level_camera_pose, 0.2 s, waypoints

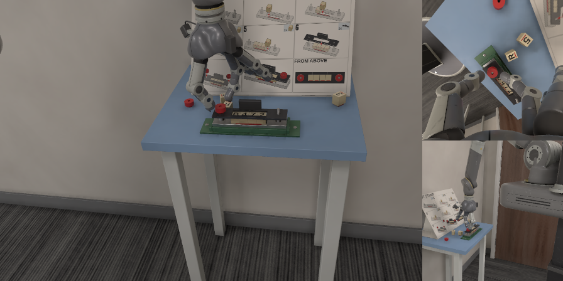R -24 394 733, 0 100 0, 79 0 62, 32, tips 0 -29 176, 30 125 157, 0 27 178, -30 125 156. Base. Camera 477, -6 57 82, 99 11 0
R494598433500600500579500562032t500500500i500500500m500500500r500500500 B500500500

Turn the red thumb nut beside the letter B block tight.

R494598433500600500541500591032
